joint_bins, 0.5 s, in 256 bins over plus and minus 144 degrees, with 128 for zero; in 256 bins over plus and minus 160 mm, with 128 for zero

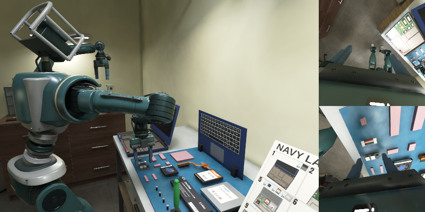R joints 90 76 -117 134 -110 80 3, 275 -318 44, -8 -15 -99, 86 -52 1, 58. L joints 141 37 -124 81 -52 98 -146, 472 250 406, 0 0 -100, 0 -100 0, 110. Torso joints 410. Base. Camera -309 -879 490, 76 61 -21, 62 -78 -1

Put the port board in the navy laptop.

127 128 128 127 127 127 128 134 128 128 128 128 128 128 128 255 128 128 128 128
